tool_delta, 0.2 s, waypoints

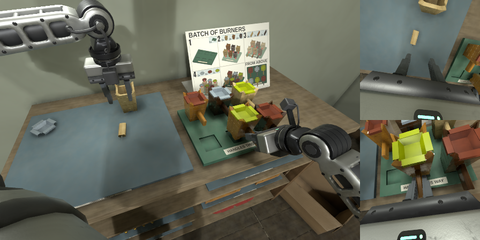R 228 404 335, -24 70 67, 94 1 33, 13. L -179 302 398, -3 100 5, 96 1 26, 46. Base. Head 26 45. Camera 1338, 0 71 71, 100 0 0

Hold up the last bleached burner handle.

R500500500500500500488 L505468597500500501500 B500500500
